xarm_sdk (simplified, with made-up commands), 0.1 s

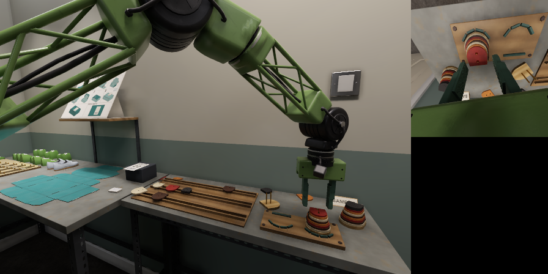R 1014 -245 76, 0 1 -100, -62 78 0, 52. Base. Camera 460 -479 357, 56 81 -14, 82 -57 -2
arm.set_servo_cartesian([1013.8, -245.2, 75.6, 179.8, 0.3, -141.4])
arm.set_gripper_position(428)
base.move(0.0, 0.0, 0.0)

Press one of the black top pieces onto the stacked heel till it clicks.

arm.set_servo_cartesian([1024.1, -219.3, 80.6, 181.0, 2.5, -122.4])
